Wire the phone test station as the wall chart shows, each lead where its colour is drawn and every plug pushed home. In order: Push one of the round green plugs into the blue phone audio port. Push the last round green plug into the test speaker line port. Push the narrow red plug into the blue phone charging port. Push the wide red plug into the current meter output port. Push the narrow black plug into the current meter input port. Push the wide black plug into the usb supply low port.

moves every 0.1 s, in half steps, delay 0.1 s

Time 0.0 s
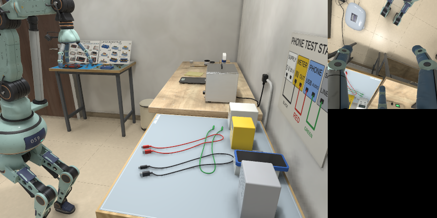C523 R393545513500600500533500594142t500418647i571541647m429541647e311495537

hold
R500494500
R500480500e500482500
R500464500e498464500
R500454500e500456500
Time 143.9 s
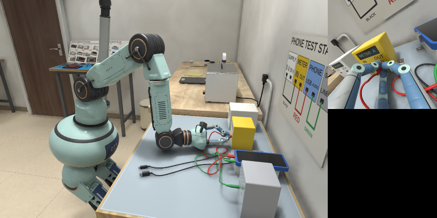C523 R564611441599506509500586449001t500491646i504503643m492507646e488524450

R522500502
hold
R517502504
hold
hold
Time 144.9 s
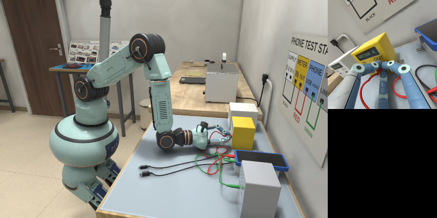C523 R565611441599506509500586449002t500491646i504503644m492508646e488524450

Rt500496500i503502500m497501500
Rm497501500
hold
Rm500500499
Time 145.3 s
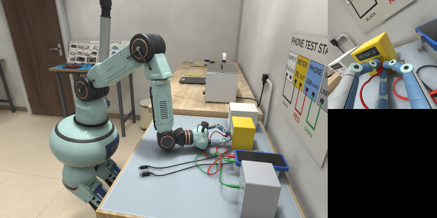C523 R565611441599506509500586449009t500487646i508505644m489509646e489524451

hold
hold
R482498498m499500501
R461494496t500497500i504502500m496501501
R453488495499500506500t500496500i506503501m495501501
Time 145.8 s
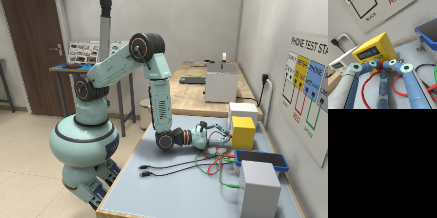C523 R563611441599506509500586449010t500486646i508505644m489509646e488523450

R453482493493498513500i506503502
R461470490482492522500t500498501i505502503m497500501
R471458487471486531500i503501502
R475452486463482532500
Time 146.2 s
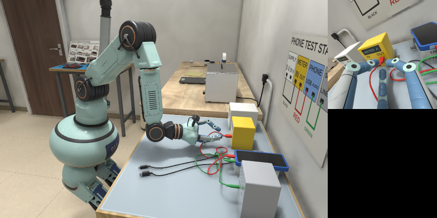C523 R553606439597519512491580440020t500482646i515509646m484510646e480514450

R477454488459482530500
R477456486457482528500
R477458488455482529500
R477466488456482526500
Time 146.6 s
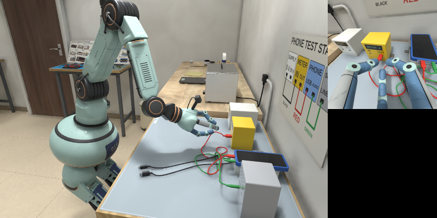C523 R548597437589544514486555417021t500482647i515509647m484510647e465496460

R477468488454482525500
R477474488454480523500
R477480488456478522500
R475486486456478522500
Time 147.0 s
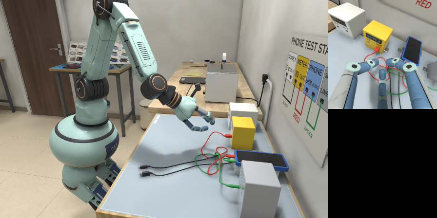C523 R542592434577563508493521402021t500482647i515509647m484510647e455488470

R473492487458476520500
R471496487458472520500
R468500485460470522500
R466498483462466522500
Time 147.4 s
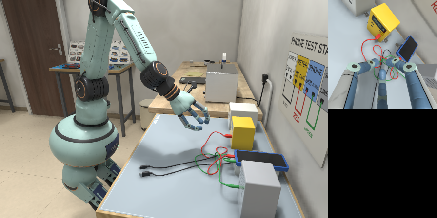C523 R535590430566575500513488401021t500482647i515509647m484510647e450484475

R468500483464466522500
R466500483466464521500
R466500485468462523500
R466500485468462523500
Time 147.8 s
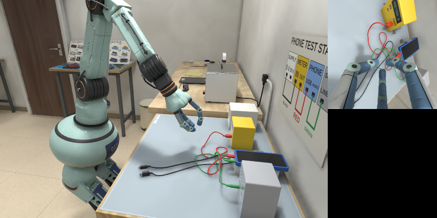C523 R527590427554584495541468415021t500482647i515509647m484510647e447483477

R466500483470462523500
R466500483472462525500
R468500485472460527500
R468500485477460528500
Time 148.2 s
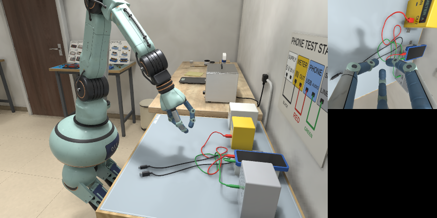C523 R520590423541591489570461440021t500482647i515509647m484510647e445482479

R468502485479460530500
R470504485483462534500
R470508485488464537500
R474512484492466539500
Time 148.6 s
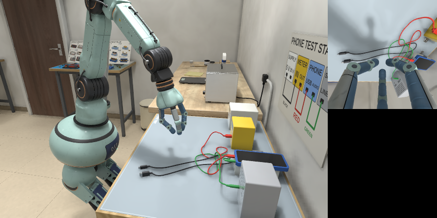C523 R512591420523596485592474470021t500482647i515509647m484510647e446482479

R477518486496466543500
R479524488498470544500
R481528490498472546500
R483532490499474548500
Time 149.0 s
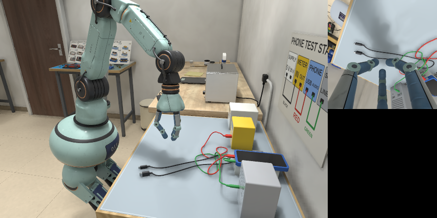C523 R506595416495599485600505495021t500482647i515509647m484510647e453485474

R485534491501476548500
R485536491501478550500
R485536493499480552500
R487534493499482552500
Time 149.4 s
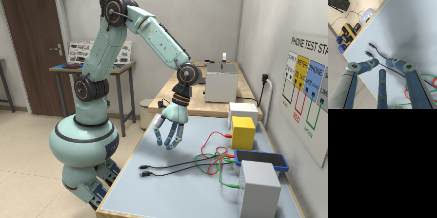C523 R502602414462591482590541513021t500482647i515509647m484510647e466494467

R487534493499484550500
R483536494497486551500
R479536494496488545500
R475532492497492530500
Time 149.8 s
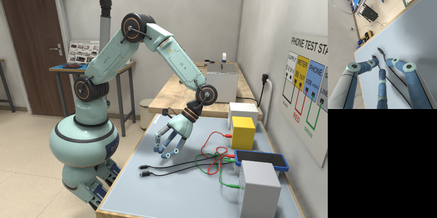C523 R497609413433570475567571522021t500482647i515509647m484510647e481507462

R473524495498496516500
R482514496499498506500
hold
R500500500
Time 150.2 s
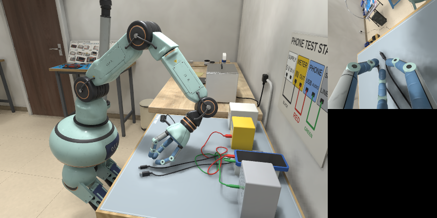C523 R493613411427562472557579523021t500482647i515509647m484510647e486513460

hold
R498500500
R483502496500498500500
R467504489500496500500
R461506488500496500500
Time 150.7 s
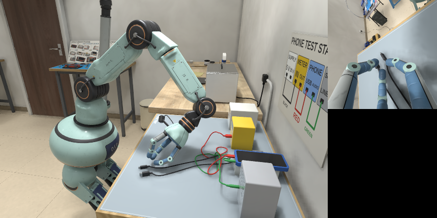C523 R490613411427562471557579523021t500482647i515509647m484510647e485513460

R465512487500496500500
R479518492
R492522497
R498520500
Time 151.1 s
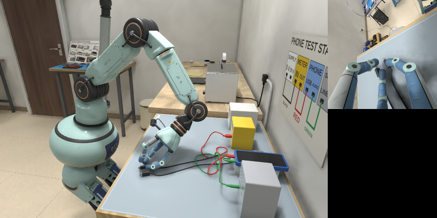C523 R484616408428562469557579525021t500482647i515509647m484510647e483511459

R500516500
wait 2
Ri501503501
Rm500503501
R498502500t500506500i496500501m505500501
R498502500500498500500i495499500
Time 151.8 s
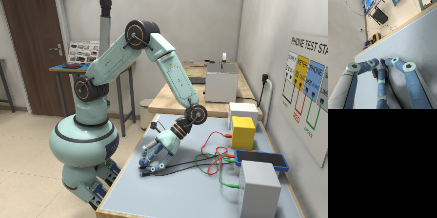C523 R484619408428562469557579524019t500482647i516507646m484507646e484513458

R498502500500496500500t500506500i495499500m505499500
R498502500500496500500t500506500i494498500m506498500
R500504502t500506500i495498500m506498500
R500504502t500506500i495498500m506498500
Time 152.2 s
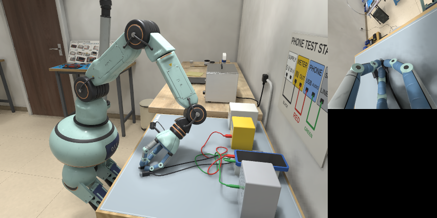C523 R484619408428562468556579526008t500489647i511505647m489505647e484512458

R500506500t500502498i497500498m504500498
Rt500505496i493498496m508498495
hold
Rm507500497
